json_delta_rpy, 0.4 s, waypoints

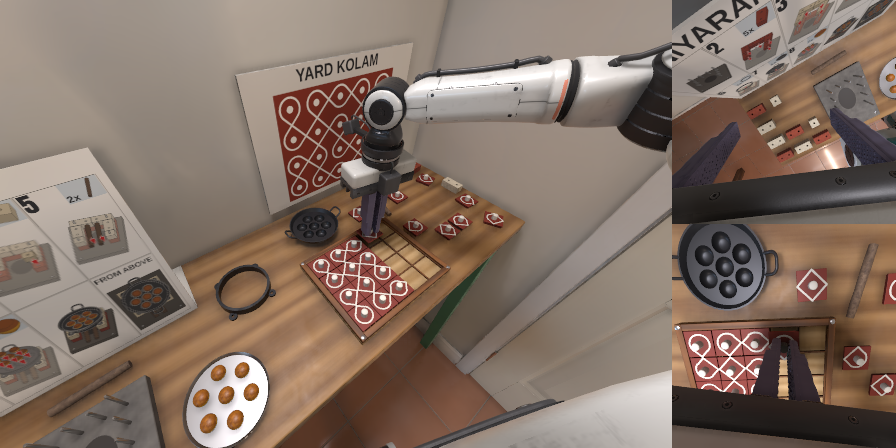R 502 -201 50, 0 0 -100, 18 -98 0, 10. L 276 430 238, 0 0 -100, 0 -100 0, 128. Base. Head -16 45. Camera 148 -22 450, 68 -19 -71, -27 -96 0

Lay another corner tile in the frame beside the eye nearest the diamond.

{"right": {"position": {"x": 1.7, "y": -0.1, "z": -3.0}, "rotation": {"roll": -0.1, "pitch": -0.4, "yaw": 0.2}, "grip": 0.00}, "left": {"position": {"x": -0.1, "y": 0.1, "z": -0.1}}}
